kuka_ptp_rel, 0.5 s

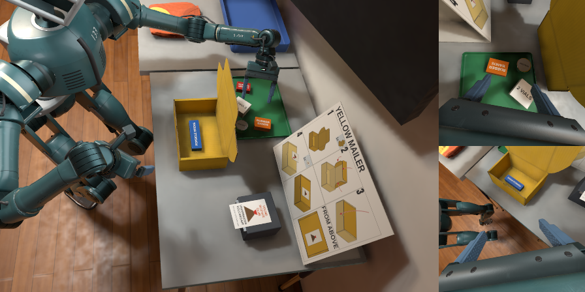R joints 70 50 -36 104 -71 102 -34, 429 -192 231, 1 57 -82, 100 0 1, 110. L joints 61 39 -28 64 -100 96 -56, 597 306 98, 21 -54 -82, -93 -37 1, 84. Torso joints 251. Base. Camera 767 -522 1060, -16 50 -85, 87 48 12

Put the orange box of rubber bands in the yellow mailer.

R: PTP_REL {A1 -0.02, A2 0.00, A3 0.00, A4 -0.04, A5 -0.01, A6 0.00, A7 -0.05}
L: PTP_REL {A1 9.74, A2 -8.53, A3 -4.43, A4 -20.79, A5 -3.52, A6 -2.47, A7 -9.90}
